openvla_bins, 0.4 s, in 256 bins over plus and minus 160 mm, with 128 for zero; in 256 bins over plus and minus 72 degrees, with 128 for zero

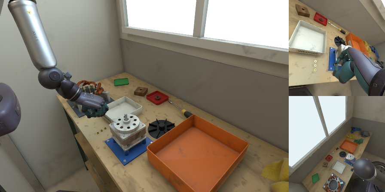R -194 91 682, 5 86 51, 96 -17 20, 0, tips 17 35 106, 19 56 107, 6 44 64, -10 42 57, -22 41 52. Base. Camera 1360, -5 -86 -51

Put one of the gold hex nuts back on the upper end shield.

152 131 118 125 69 93 1 128 128 128 128 128 128 128 128 128 128 128 128 128 128 128 128 128 128
